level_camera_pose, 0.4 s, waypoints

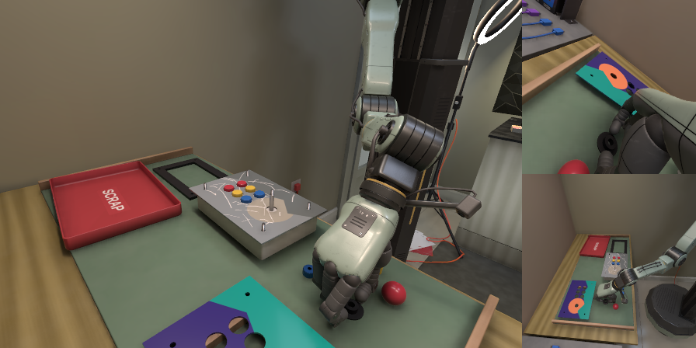R 139 359 314, 0 100 0, -77 0 -64, 17, tips 23 30 129, 23 81 130, 8 53 79, -14 50 70. Base. Camera 1166, 1 41 91, 100 -3 0
R535590329500600500423500436017t500500500i500500500m500500500r500500500 B500500500

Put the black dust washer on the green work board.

R535589328500600500428500430021t500497500i500502500m500501497r500501498
